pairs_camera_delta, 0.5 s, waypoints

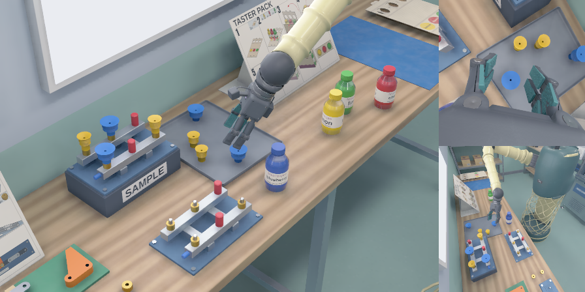R 39 -35 1820, -46 69 56, 4 -61 79, 67. Camera 1996, 0 -79 -61

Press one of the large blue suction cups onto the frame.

position x=+1 y=+15 z=+24 rotation rx=+0.2 ry=+0.0 rz=+0.0
